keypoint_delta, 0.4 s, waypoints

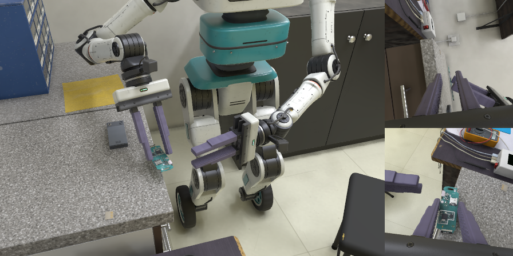R -84 531 628, 26 82 -51, -89 0 -46, 38. L 10 546 626, -86 0 -51, 0 -100 0, 30. Camera 581, 0 59 81, 100 1 0

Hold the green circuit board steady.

R505500500498500500507500502 L497500498500500500500500500
